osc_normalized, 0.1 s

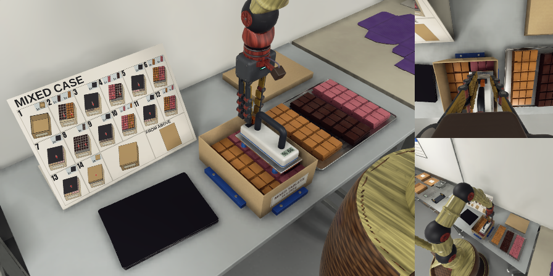R 547 -17 136, 0 0 -100, 0 -100 0, 32. Base. Camera -6 545 778, 58 -43 -69, -60 -80 -1

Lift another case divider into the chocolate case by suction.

[-0.090, 0.014, 0.039, 0.000, 0.000, 0.000, 0.51, 0.000, 0.000, 0.000]
